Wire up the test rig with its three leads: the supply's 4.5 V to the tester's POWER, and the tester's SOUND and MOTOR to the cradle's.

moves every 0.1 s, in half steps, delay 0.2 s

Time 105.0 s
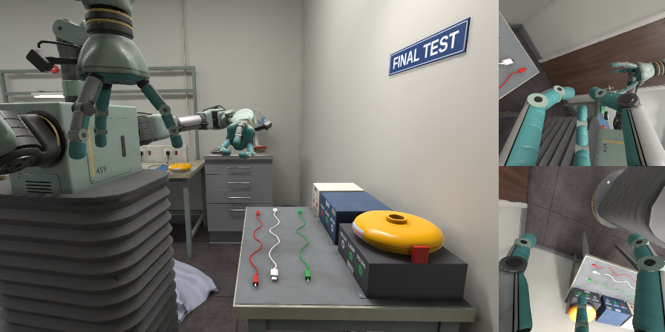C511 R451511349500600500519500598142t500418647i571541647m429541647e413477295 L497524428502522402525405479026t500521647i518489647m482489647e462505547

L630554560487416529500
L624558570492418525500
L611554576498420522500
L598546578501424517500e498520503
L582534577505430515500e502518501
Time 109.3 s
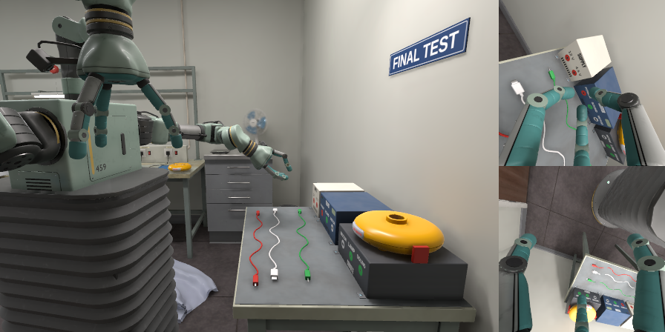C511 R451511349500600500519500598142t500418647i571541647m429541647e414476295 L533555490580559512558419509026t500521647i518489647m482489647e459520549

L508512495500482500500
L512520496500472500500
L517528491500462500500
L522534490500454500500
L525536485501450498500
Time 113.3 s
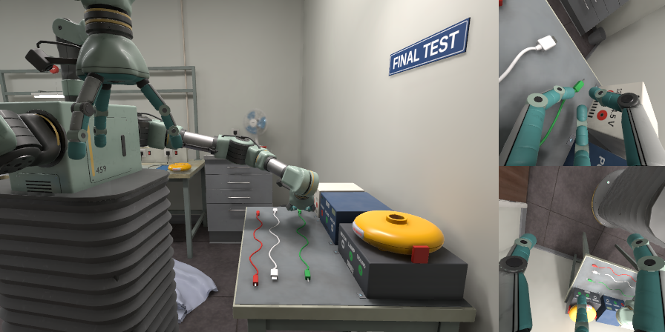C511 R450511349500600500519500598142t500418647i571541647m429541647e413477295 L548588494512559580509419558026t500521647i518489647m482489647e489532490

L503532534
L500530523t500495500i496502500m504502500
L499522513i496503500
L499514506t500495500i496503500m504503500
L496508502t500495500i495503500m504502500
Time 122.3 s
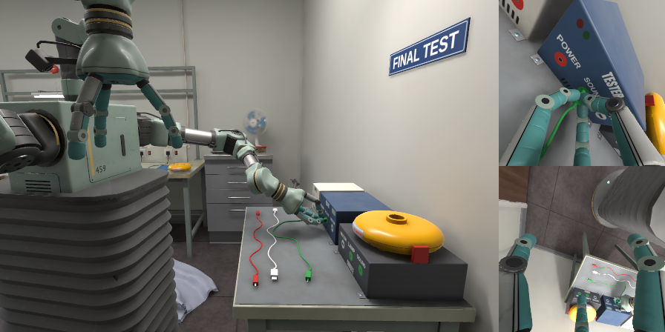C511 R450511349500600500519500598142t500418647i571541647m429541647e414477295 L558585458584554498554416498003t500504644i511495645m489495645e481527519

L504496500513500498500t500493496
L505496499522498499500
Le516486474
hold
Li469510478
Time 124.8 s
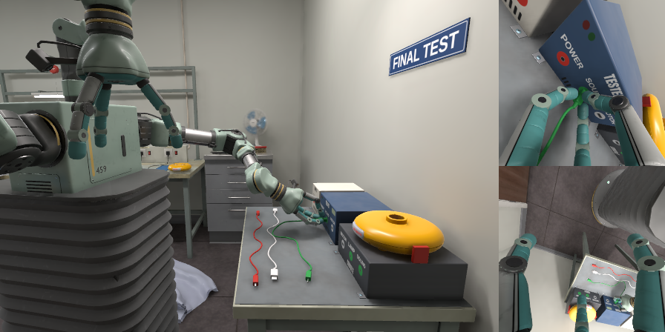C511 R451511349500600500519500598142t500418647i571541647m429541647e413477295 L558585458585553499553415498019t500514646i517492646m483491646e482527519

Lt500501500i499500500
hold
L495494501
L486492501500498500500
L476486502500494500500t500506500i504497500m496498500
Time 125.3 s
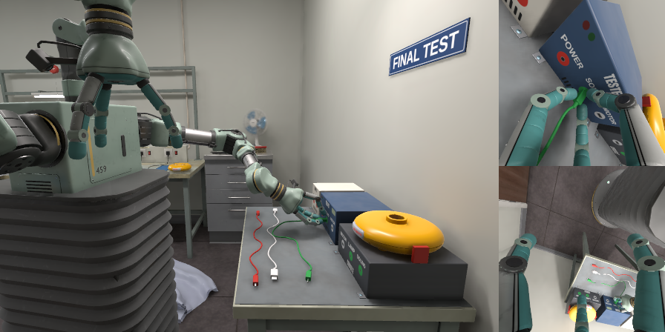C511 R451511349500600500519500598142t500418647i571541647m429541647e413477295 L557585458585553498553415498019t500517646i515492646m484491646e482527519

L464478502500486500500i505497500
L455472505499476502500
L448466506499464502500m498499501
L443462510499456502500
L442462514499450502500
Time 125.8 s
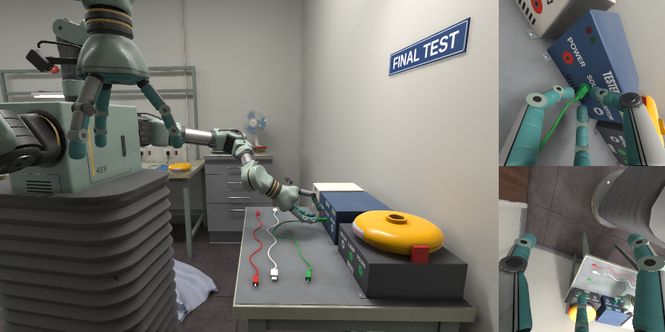C511 R450511349500600500519500598142t500418647i571541647m429541647e413477295 L551581459584554509553416506029t500523646i520489646m480489646e482527518

L442464519501446503500
L442468526501444503500
L445470530501442503500
L446476535499444502500
L447480538499444502500e521462454
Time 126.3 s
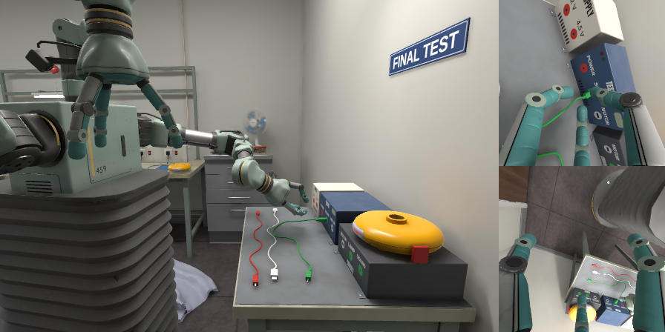C511 R451511349500600500519500598142t500418647i571541647m429541647e413477295 L540576464575555536550417524030t500523646i520489646m480489647e485528511

L449486542499444502500e525426452
L450492547500442500500e526402446
L455498552499442502500e521408450
L459502557499440502500e516432458
L462510559499442502500e507452469
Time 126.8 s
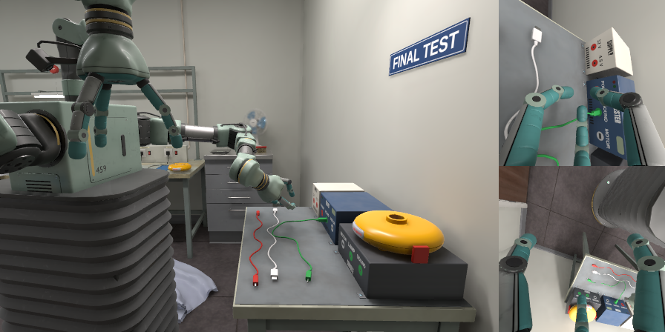C511 R450511349500600500519500598142t500418647i571541647m429541647e413477295 L531575472557556559539417541030t500523646i520489646m480489647e489516503

L467516559499442502500e506474475
L471524560499442502500
L479528558497442501500
L484534553497444501500
L488536551497446501500
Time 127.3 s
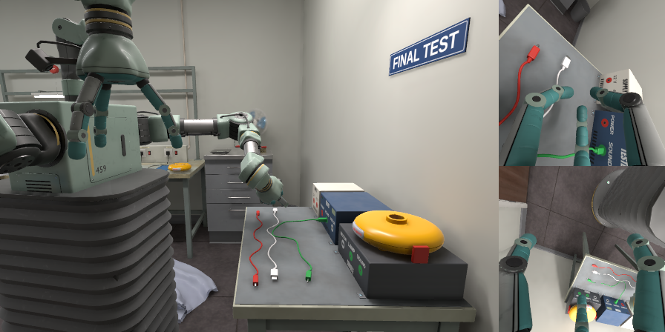C511 R450511349500600500519500598142t500418647i571541647m429541647e413477295 L525578483531557576522418553030t500523646i520489646m480489647e490510498

L492536544497454501500
L496530537497464501500
L498522527497476501500
L499514518500484500500
L498508511500492500500
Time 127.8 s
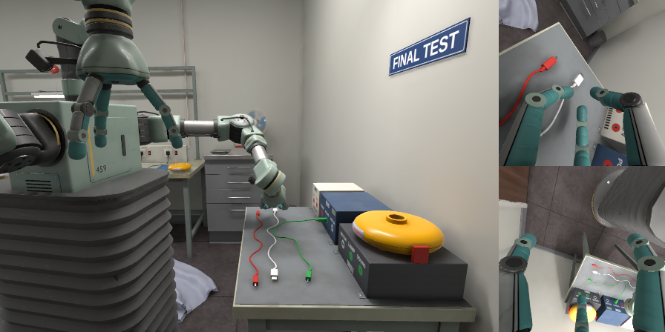C511 R451511349500600500519500598142t500418647i571541647m429541647e413477295 L523585491511559580508419558030t500523646i520489646m480489647e490513497

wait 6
L499498502
hold
hold
L501502510
L502506520
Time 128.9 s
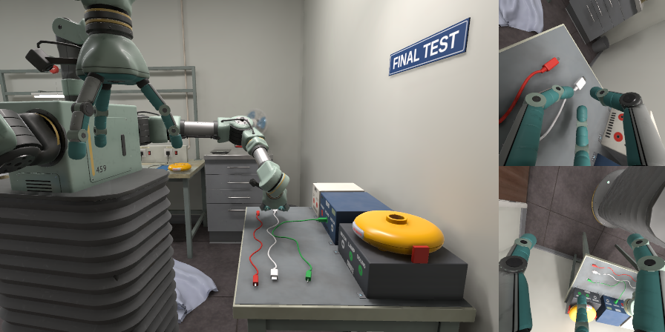C511 R451511349500600500519500598142t500418647i571541647m429541647e413477295 L523586491509559581506419558030t500523646i520489646m480489647e490514497

L503516537
L506522548
L505530550
L505532545e488546535
L503532534e490542524
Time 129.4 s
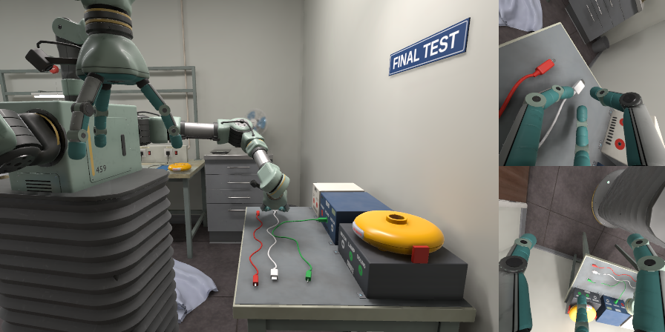C511 R450511349500600500519500598142t500418647i571541647m429541647e413477295 L524589497508559581506419558030t500523646i520489646m480489647e489517502

L502530524t500497500i497502500m504502499
L499520513t500496500i496502500m505503499
L499514506t500496500m505502500
L498508503t500496500i496502500m504502500
L499506502t500496500i496501500m504501500
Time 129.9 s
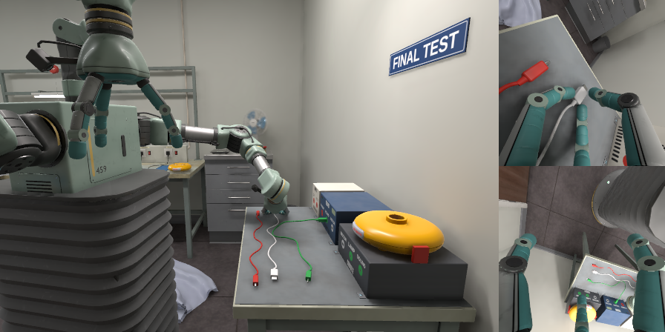C511 R450511349500600500519500598142t500418647i571541647m429541647e413477295 L525594502509559581506419558021t500519646i517492646m484492646e488523505

L498506503t500496500i500498500m500498500
Lt500496500i501497500
L496504502t500496500
L496504502t500496500m499497501
Lt500496500
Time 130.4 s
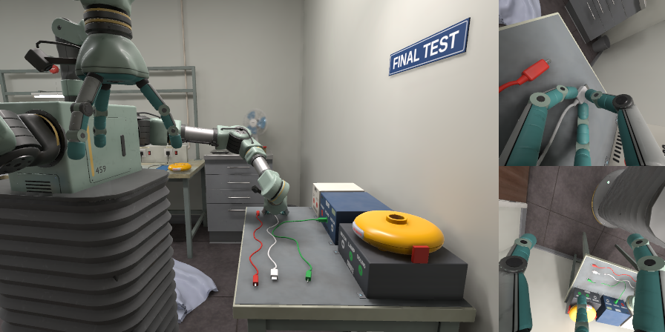C511 R450511349500600500519500598142t500418647i571541647m429541647e413477295 L525595502509558581506419558015t500513646i517494645m485494645e488523505

Lt500496500
Lt500496500
Lt500496500
Lt500499500i500496501m500497501
Lt500493496i490502496m510503496
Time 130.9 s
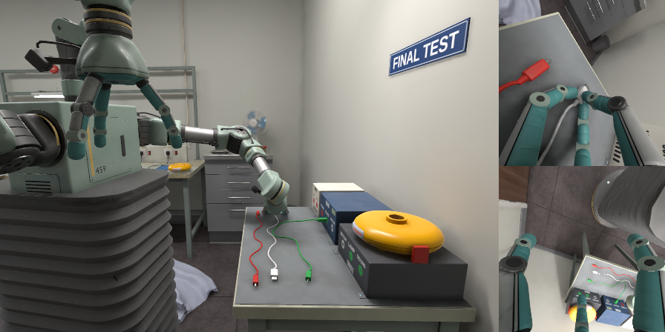C511 R450511349500600500519500598142t500418647i571541647m429541647e413477295 L525595502509558581506419558011t500507647i517494645m485494645e488523505

Lt500486491i481507490m519508489
Lt500481487i475511484m525511483
Li476510485m524511484
L497496501t500483489
L496490500t500484490
L497476498499506502500
L496458491500514500500
L498442480500524500500
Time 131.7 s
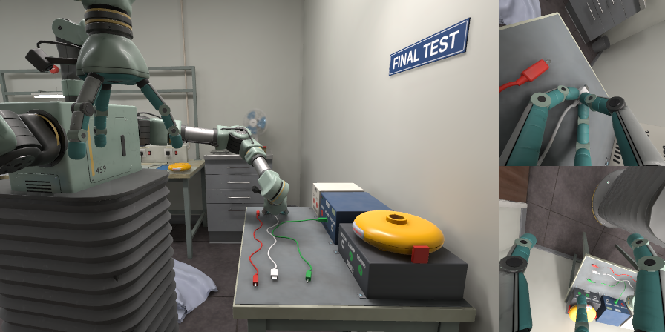C511 R451511349500600500519500598142t500418647i571541647m429541647e413477295 L525595502509558581506419558006t500504644i515495644m487496644e488523505

L498432468501534498500
L498434452501544498500
L501440437503550499500
L503450425503554499500
L505462414503556499500e505496484
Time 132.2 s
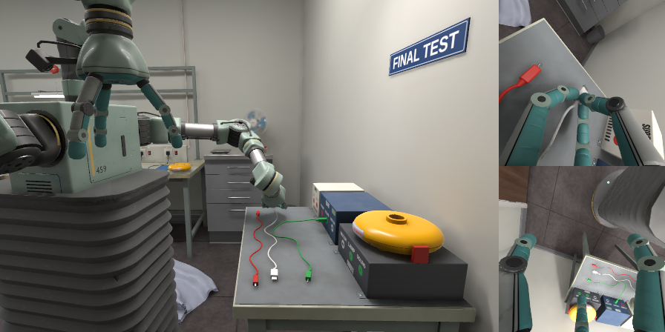C511 R450511349500600500519500598142t500418647i571541647m429541647e413477295 L525584495526558577518419555006t500504644i515495644m487495644e488514507

Re504502500 L508472409501556498500t500486491i475509485m524510484e505512484
L509480407501556498500e504526481
L512488407501556498500
L514492408501558498500
L516498407501558498500
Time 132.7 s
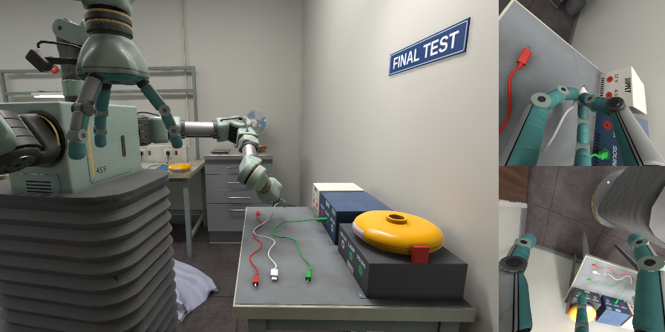C511 R451511349500600500519500598142t500418647i571541647m429541647e414477295 L528579480550557565534418545006t500504644i515495644m487495644e488515504

L518500408501558498500
L523504408502558497500
L526508411502558497500
L533512415500558496500
L538514418499558497500
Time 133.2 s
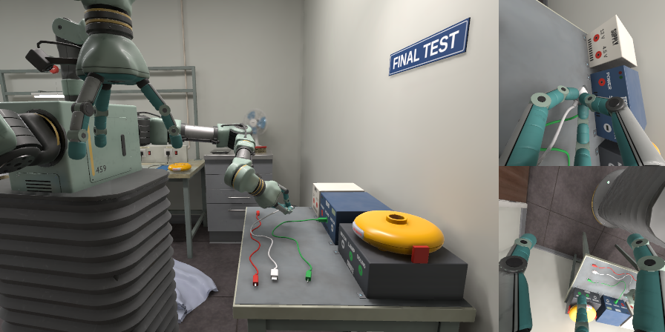C511 R450511349500600500519500598142t500418647i571541647m429541647e414477295 L533579461572556541549417527006t500504644i515495644m487495644e488523503

L546518425499558497500t500487492i475509484m525509484
L552518433499556497500
L556520445501554498500
L556520457501548498500
L550516472501538498500
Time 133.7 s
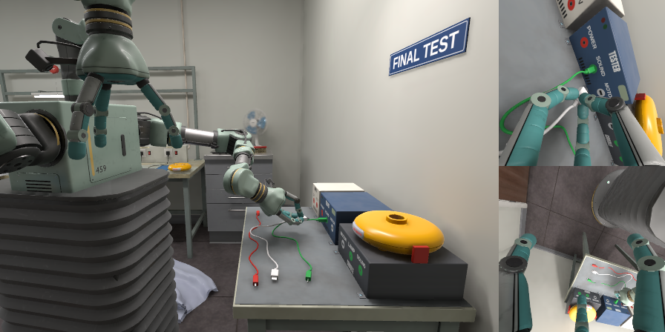C511 R450511349500600500519500598142t500418647i571541647m429541647e414477295 L541582447582555516554416511006t500504644i515495644m487495644e487526504

L538512483499528497500
L523506493
L513502498
hold
L502498501500502500500
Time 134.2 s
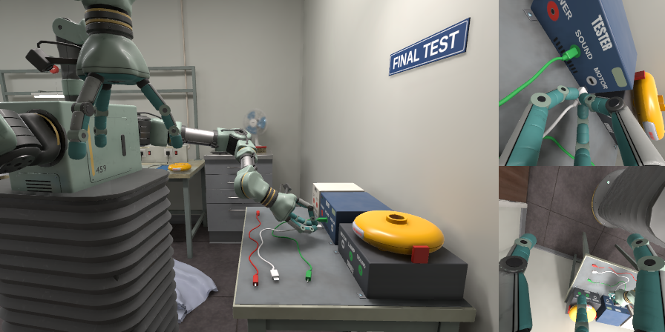C511 R451511349500600500519500598142t500418647i571541647m429541647e414477295 L549586441584554498554416499006t500504644i515495644m487495644e487526506

Li474508483
hold
hold
Lt500488493m526509483
L499496502498500499500
L500496500497498498500
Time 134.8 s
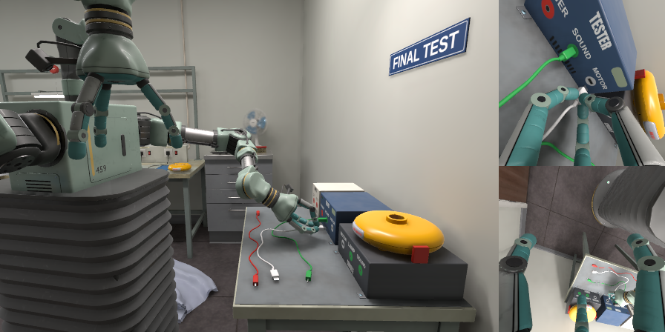C511 R451511349500600500519500598142t500418647i571541647m429541647e414477295 L550586441584554498554416498006t500503644i515495644m487495645e487525506

L504496500
L512498500497498498500
L519496500
L523498500
L525496501
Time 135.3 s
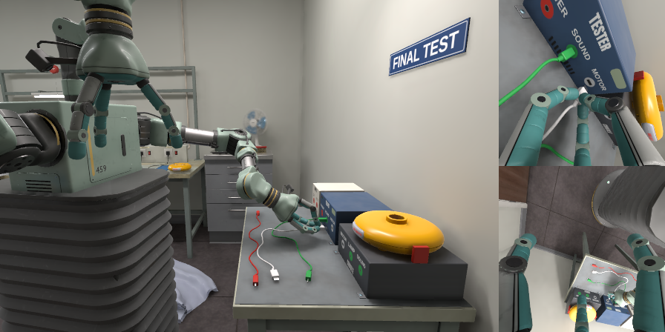C511 R450511349500600500519500598142t500418647i571541647m429541647e414477295 L551586441585553498553415500006t500503644i515495644m487495645e487526506

L521496501
L516496500
L509498501
L506498501
Lt500489493i473508483m527509482
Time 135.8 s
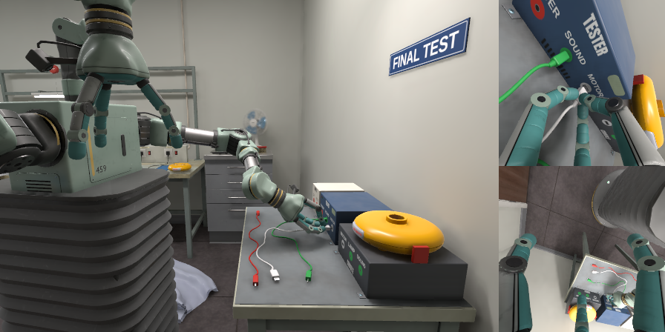C511 R450511349500600500519500598142t500418647i571541647m429541647e414477295 L555585441585553497553415500006t500503644i515494644m487494645e487525505

hold
Li473508484m526509483
hold
hold
L506496501t500490494
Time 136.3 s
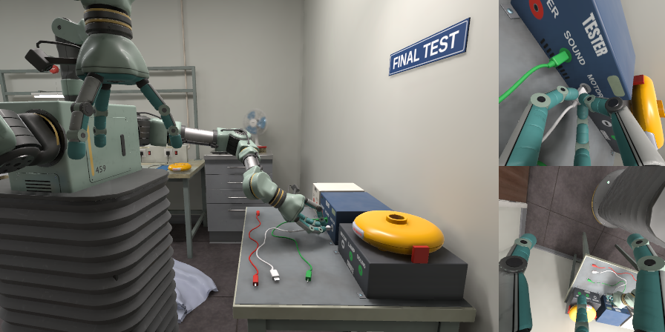C511 R450511349500600500519500598142t500418647i571541647m429541647e414477295 L555586441585553497553415500006t500503644i515494644m487494645e487525504

L510496503
L514496504i473508483
L513496506t500491494
L513496506
L511496504t500491495
Lt500492495
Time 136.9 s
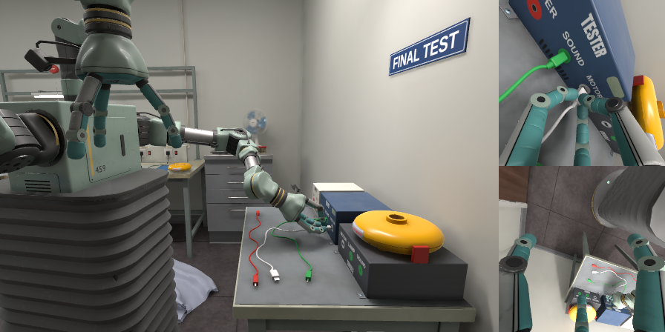C511 R450511349500600500519500598142t500418647i571541647m429541647e414477295 L556585441585553497553415500006t500502644i515493644m487494645e487525504

Li473509483
Lm527509482
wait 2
L511496504t500492496
L513494506t500493496
hold
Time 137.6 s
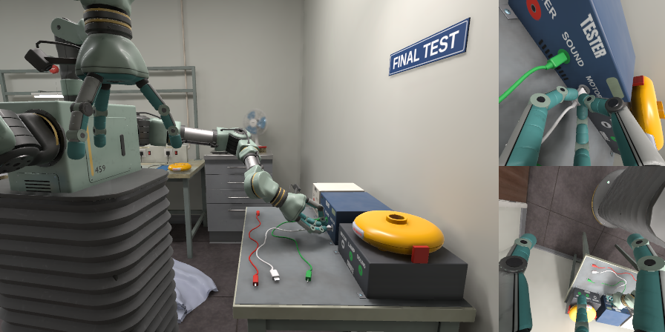C511 R450511349500600500519500598142t500418647i571541647m429541647e414477295 L556585441584554497554416500006t500502644i515493644m487493644e487525504

hold
L509498505
L507502504
L507506504
L507508504
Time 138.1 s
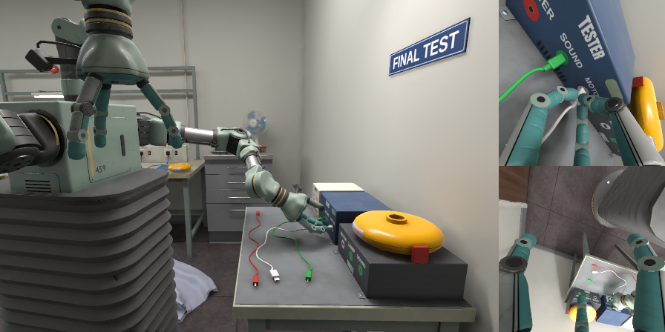C511 R450511349500600500519500598142t500418647i571541647m429541647e414477295 L557585441584553497553415500006t500502644i515493644m487493644e488525504

L507502504t500493496i472509482
L507496504
hold
hold
hold
hold
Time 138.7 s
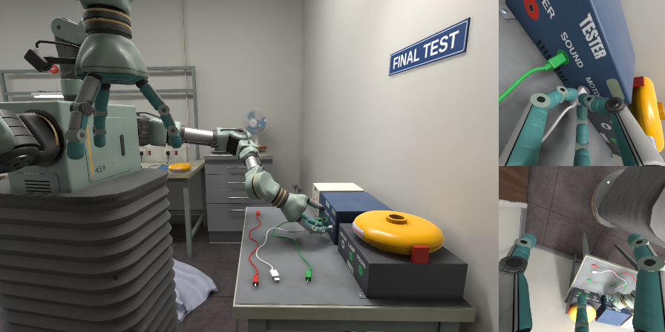C511 R450511349500600500519500598142t500418647i571541647m429541647e414477295 L557585441585553497553415500006t500502644i515493644m487493644e488525504

L503496507t500494497e502494497
L500496504
L497496505
L494496506
Lm528509481
Li472509481
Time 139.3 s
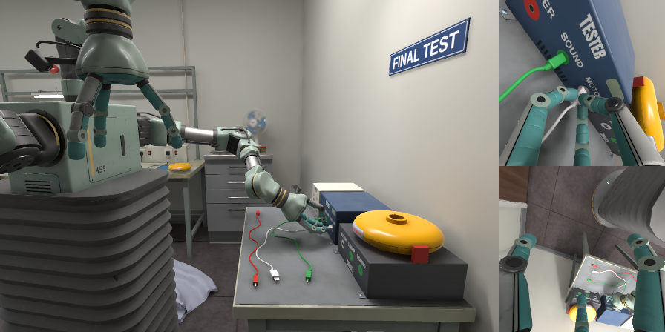C511 R451511349500600500519500598142t500418647i571541647m429541647e414477295 L557585441585553497553415500006t500503644i515494644m487493644e488525504

Li471509480
hold
Li471509481
L495498504
L498496503
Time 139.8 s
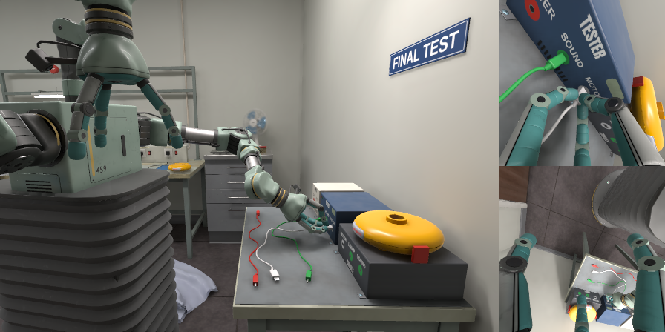C511 R451511349500600500519500598142t500418647i571541647m429541647e414477295 L557585441585553497553415500006t500503645i514494644m487494644e488525504

Li471509480
hold
Li471509481
Lt500495497i475508484m525508484
Lt500498499i489503495m511503495
Lt500501500i501500500m499500500
Lt500502500i501499500m499499500
Lt500503500i502499500m498499500
Lt500504500i503498500m498498500
Lt500513501i505496501m495496500
L497498501t500512501m494495500
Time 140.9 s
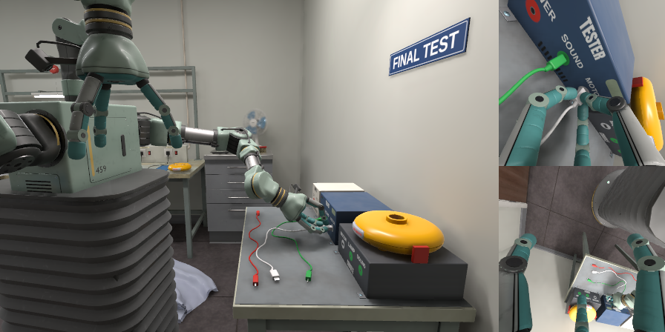C511 R450511349500600500519500598142t500418647i571541647m429541647e414477295 L557585441585553497553415500013t500507645i517492645m483492645e488524504

Lt500510501i501498501m496497501
Li498500501m500499501
Lt500502501i497501501m504501501
hold
hold
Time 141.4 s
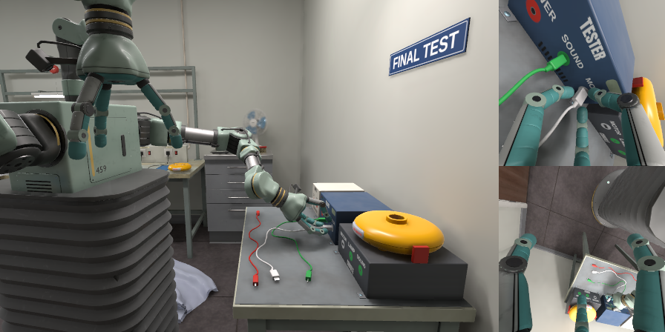C511 R451511349500600500519500598142t500418647i571541647m429541647e414477295 L557585441585553497553415500027t500520646i519490647m480489646e488524504

L496498502m501501500
L493498503
L484494504500502500500
L475486503500504500500t500502500i502499500m499499500
L458476500503512499500
L444466499503520499500
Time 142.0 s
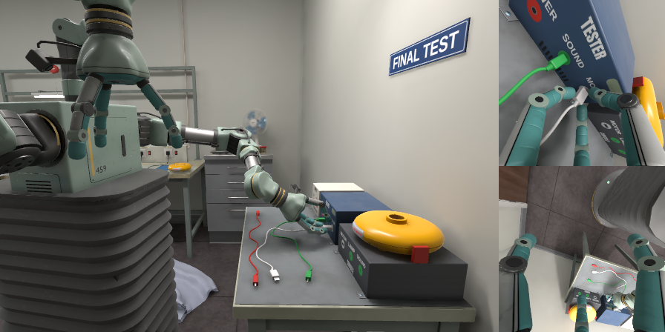C511 R451511349500600500519500598142t500418647i571541647m429541647e414477295 L556585442585553497553415500025t500520647i518490647m482490646e487524505

L428460492502532501500m499500500
L417454487502542501500
L410456478501550503500
L405460471501554503500
L403466463501554503500
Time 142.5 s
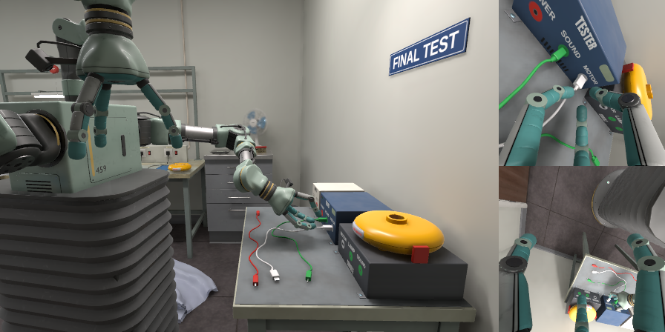C511 R450511349500600500519500598142t500418647i571541647m429541647e414477295 L543578439582554481552416488028t500522647i520489647m481489647e485519515

L402472457501556503500
L403478451502556504500
L406484448502556504500
L409490442502556501500e498474503
L411498439502556501500e503480499
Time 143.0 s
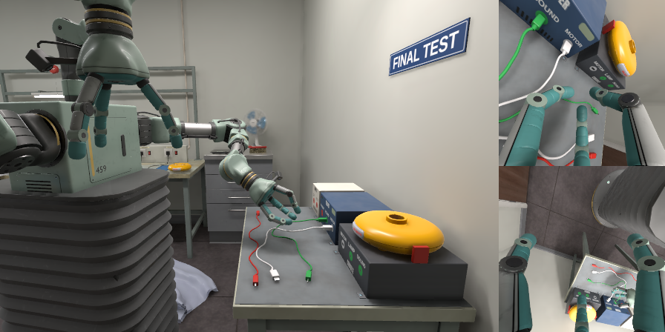C511 R450511349500600500519500598142t500418647i571541647m429541647e414477295 L527574431571555457547417472028t500522647i520489647m481489647e481514522

L415504435502556501500
L418510431502558504500
L424518428502556504500
L430526427502556504500
L442534425502556501500
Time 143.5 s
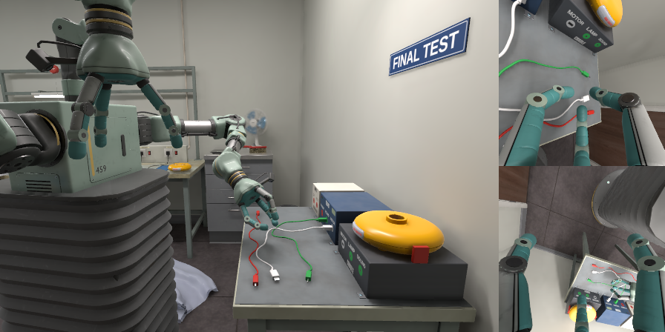C511 R451511349500600500519500598142t500418647i571541647m429541647e414477295 L511574419551557436535418455028t500522647i520489647m481489647e482511520

L453542427502554501500
L467544435502548501500
L478540444502538501500
L488532462502528501500
L494520475
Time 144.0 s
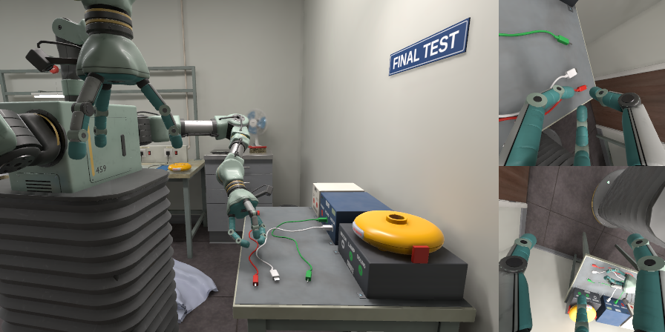C511 R451511349500600500519500598142t500418647i571541647m429541647e414477295 L500582404524559423518419444028t500522647i520489647m481489647e487512510

L497512489
L496506495500504500500
L498502499
hold
hold
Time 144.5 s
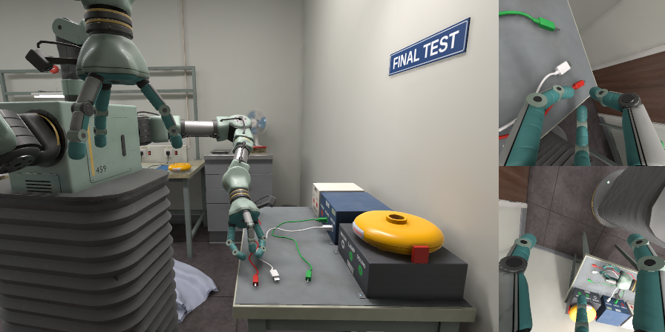C511 R450511349500600500519500598142t500418647i571541647m429541647e414477295 L499586400518559421514419443028t500522647i520489647m481489647e488513506

hold
L500502493
L503508483
L505518468
L509524459
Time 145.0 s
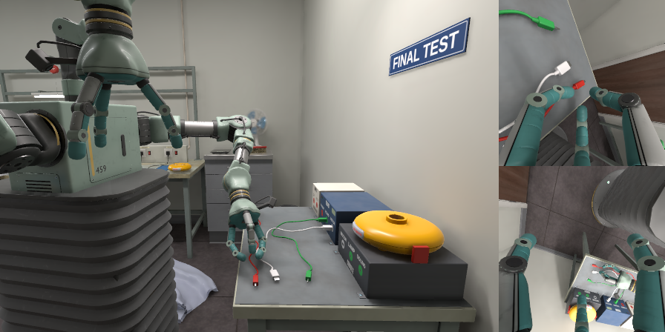C511 R450511349500600500519500598142t500418647i571541647m429541647e414477295 L500587399518559421513419443028t500522647i520489647m481489647e488514505

L509530454
L509532459
L507532469
L502530480t500495500i496502500m504502500
L501524491i495502500
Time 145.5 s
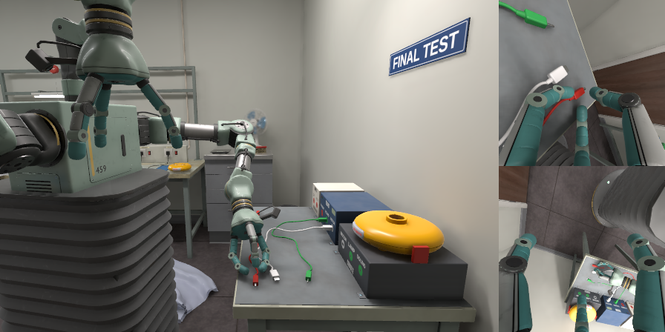C511 R451511349500600500519500598142t500418647i571541647m429541647e414477295 L502593391518559421513419442028t500522647i520489647m481489647e490519498

L499516497t500495500i495502500m504502500
Lt500495500i495502500m504502500
L497508501t500495500i495501501m504500501
Lt500495500i495500501m504500501
L498506499t500495500i499497500m500497501
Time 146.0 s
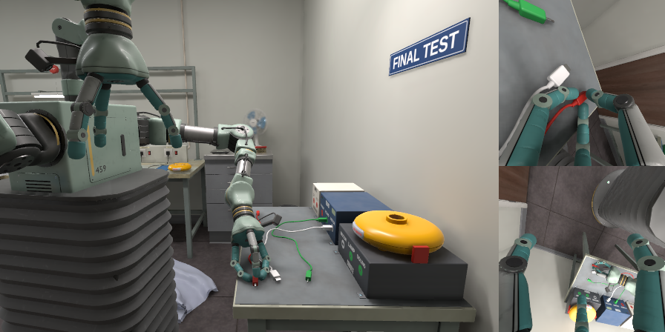C511 R450511349500600500519500598142t500418647i571541647m429541647e414477295 L502595391518559421513419443013t500514647i514495647m486495646e490522496

Lt500495500m500496500
Lt500495500
Lt500499499i497498500m503497500
L499506502t500492495i487504495m512503495
Lt500485490i478509487m521509488
Lt500480487i473512481m527512482
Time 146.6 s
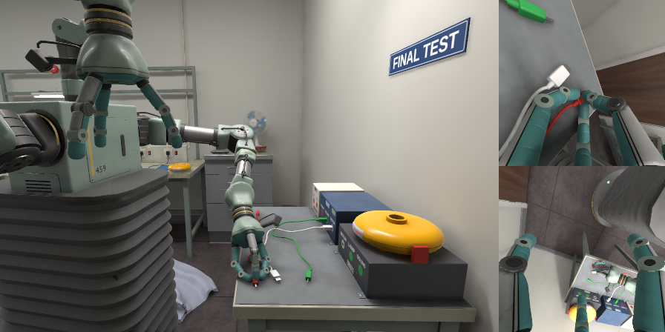C511 R450511349500600500519500598142t500418647i571541647m429541647e414477295 L502595390518559421513419443007t500508646i512497646m487496646e490522496

Li474511482m526511482
L498504503t500482489
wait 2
L498502503
L498498503
L493496503
L491494504t500487492i480508487m520508487
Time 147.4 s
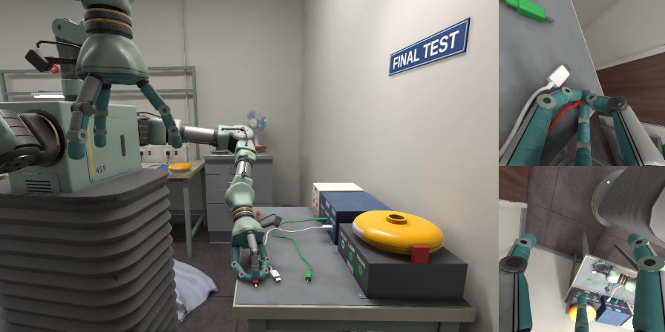C511 R450511349500600500519500598142t500418647i571541647m429541647e414477295 L502595390518559421513419443004t500507645i511498645m488497645e490523496

L489494503t500496498i493503497m507503497
L489494503t500501500i501500500m499500500
Lt500503500i502499500m499499500
L495496501500504500500t500503500i502499500m498498500
L497498501500510500500t500504500i503498500m497498500
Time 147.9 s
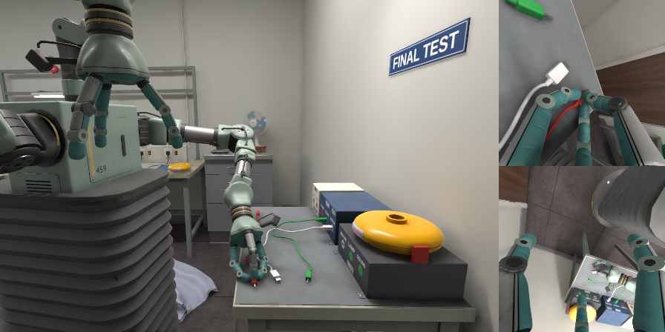C511 R450511349500600500519500598142t500418647i571541647m429541647e414477295 L501595390518559421513419443009t500509645i513497646m485496646e490522496

L499498502500518500500t500507501i504496500m496496500
L499498502500526500500t500507501i502496500m498496500
L499498502500530500500t500497501i495499501m504498501
L499500502500528500500t500496500i496499501m504498501
L499502502500520500500t500495500i496500501m504499501
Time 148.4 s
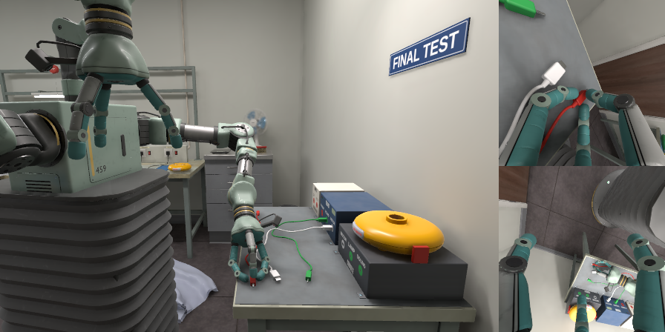C511 R450511349500600500519500598142t500418647i571541647m429541647e414477295 L500595390509559420507419442016t500515646i515494646m483494646e490519495

L499504502500512500500t500495500i495501500m505500500
L499506502i499498500m501497500
Lt500495500i500498500
Lt500497498i493501497m507500497
L497506501t500490493i483507491m517506491
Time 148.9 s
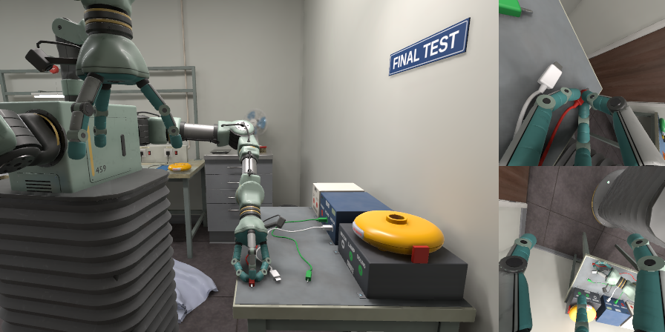C511 R450511349500600500519500598142t500418647i571541647m429541647e414477295 L500595390502559419502419441008t500508647i512496646m485495646e491518494

L497506501500500500500t500483488i475512483m526511484
Lt500480487i473513481m527512482
Lt500482489i474512482
L498504503i474511482m527510483
hold
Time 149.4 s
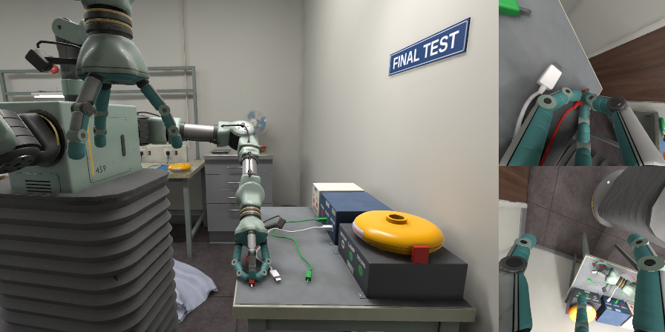C511 R450511349500600500519500598142t500418647i571541647m429541647e414477295 L500595390502558419501419442003t500506645i510498645m487497645e491519494

Lt500482489
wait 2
L498498503
L498492503
L499476509500494500500
L501460517500488500500
L508440533500478500500
L516430552498468499500t500485490i473511480m527511481
L524432573498458499500
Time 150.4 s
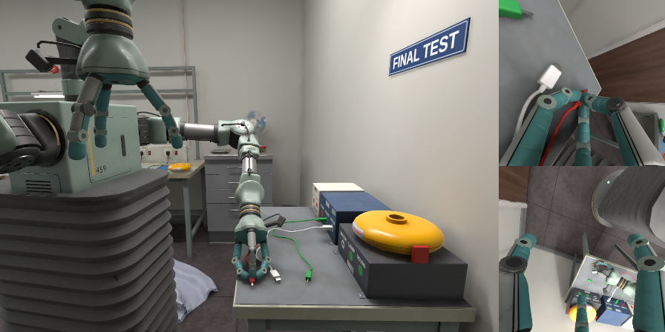C511 R451511349500600500519500598142t500418647i571541647m429541647e414477295 L501592391504559419503419441002t500504644i510497646m487496646e490515496

L530440590498452499500
L536452603498448499500
L539462613498448499500e462502601
L542472616498448499500
L545480618498446499500
